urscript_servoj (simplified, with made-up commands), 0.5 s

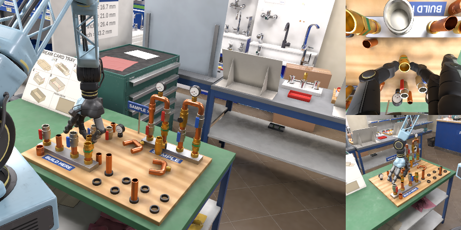R joints -31 47 13 107 -20 29 -48, 543 416 83, -1 0 -100, -25 97 0, 22, tips 0 -21 175, 30 108 171, 0 24 177, -30 112 167. Torso joints 593. Base. Camera -1 -558 718, 65 63 -42, 72 -69 9
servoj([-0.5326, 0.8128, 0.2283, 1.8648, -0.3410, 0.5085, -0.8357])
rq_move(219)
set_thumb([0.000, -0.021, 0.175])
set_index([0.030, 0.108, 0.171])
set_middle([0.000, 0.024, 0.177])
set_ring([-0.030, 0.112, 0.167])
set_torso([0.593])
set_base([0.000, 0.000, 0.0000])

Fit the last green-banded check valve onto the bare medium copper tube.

servoj([-0.6211, 0.6498, 0.2334, 1.9585, -0.2598, 0.5628, -0.6573])
rq_move(243)
set_thumb([0.000, -0.001, 0.166])
set_index([0.030, 0.107, 0.171])
set_middle([0.000, -0.007, 0.164])
set_ring([-0.030, 0.097, 0.176])
set_base([0.000, 0.000, -0.0001])
